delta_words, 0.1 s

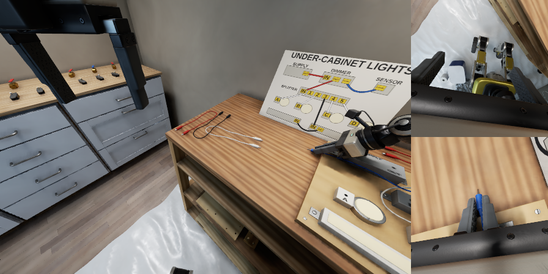R 428 376 358, -39 81 44, 75 0 67, 11. L -149 85 186, 0 100 0, 99 0 -15, 110. Base. Head 8 41. Camera 398, 0 66 75, 100 0 0

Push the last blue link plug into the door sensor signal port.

R right 1 up 5 near 1 close 10 L right 0 B500500500
